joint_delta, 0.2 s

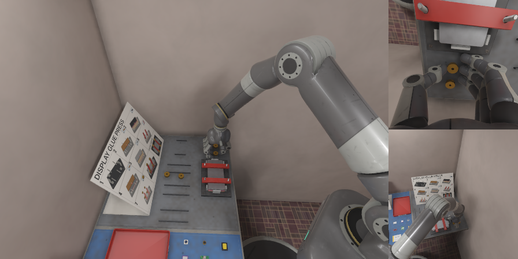R joints 13 55 0 94 -9 36 -68, 623 -132 25, 0 0 -100, 71 71 0, 28, tips 0 -27 176, 30 24 178, 0 25 178, -30 25 178. Torso joints 842. Base. Camera 274 421 810, 49 -53 -70, -72 -70 3

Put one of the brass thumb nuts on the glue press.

R500500500500500500500494t500507498i500497499m500498499r500497499 B500500500
